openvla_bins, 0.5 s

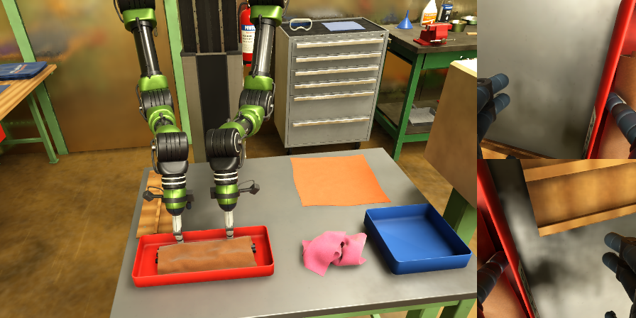R -156 176 982, 4 69 72, -1 -72 69, 100, tips 0 -59 146, 12 58 147, -12 57 147. L -28 166 989, 2 69 72, 8 72 -69, 100, tips 0 59 146, 12 -58 147, -12 -58 147. Base. Camera 1560, -4 -84 -54

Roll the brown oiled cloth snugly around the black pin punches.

129 131 124 128 128 128 203 128 128 128 128 128 128 128 128 128 129 130 125 128 128 128 203 128 128 128 128 128 128 128 128 128 128 128 128
